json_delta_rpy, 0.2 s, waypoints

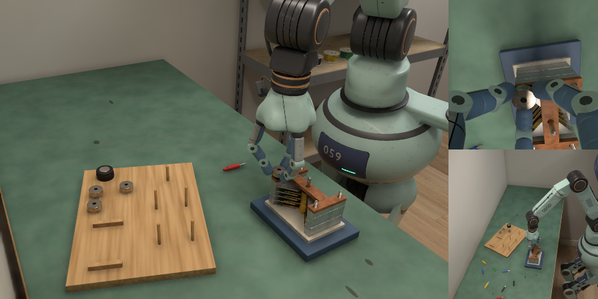R 403 86 99, 0 0 -100, -65 76 0, 20, tips 0 -17 147, 16 9 147, -15 10 147. Base. Camera 890 457 497, -59 -62 -52, -74 67 3

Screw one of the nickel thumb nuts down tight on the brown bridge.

{"arm": {"position": {"x": 0.2, "y": 0.0, "z": 0.2}, "rotation": {"roll": 0.3, "pitch": 0.4, "yaw": -30.0}, "grip": 0.03, "thumb": {"thumb_x": 0.0, "thumb_y": 8.8, "thumb_z": -3.5}, "index": {"index_x": -13.2, "index_y": -6.8, "index_z": -6.7}, "middle": {"middle_x": 10.6, "middle_y": -7.5, "middle_z": -5.4}}, "base": {"forward": 0.0, "left": 0.2, "turn_left": 0.0}}
